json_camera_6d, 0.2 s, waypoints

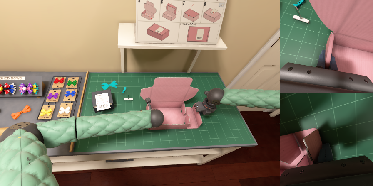R 369 141 905, -17 59 79, 98 5 17, 0. L 50 123 874, -10 2 99, 100 0 10, 9. Base. Camera 796, 7 -59 -80
{"right": {"position": [0.369, 0.141, 0.905], "rotation": [-0.058, -0.805, 0.590, 0.984, 0.053, 0.170], "gripper": 0.000}, "left": {"position": [0.050, 0.123, 0.874], "rotation": [-0.006, -1.000, 0.018, 0.995, -0.004, 0.099], "gripper": 0.009}, "base": [0.000, 0.000, 0.000]}

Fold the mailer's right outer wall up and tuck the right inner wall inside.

{"right": {"position": [0.370, 0.140, 0.903], "rotation": [-0.059, -0.802, 0.594, 0.957, 0.124, 0.262], "gripper": 0.005}, "left": {"position": [0.051, 0.124, 0.877], "rotation": [-0.006, -1.000, 0.007, 0.995, -0.005, 0.099], "gripper": 0.000}, "base": [0.000, 0.000, 0.000]}
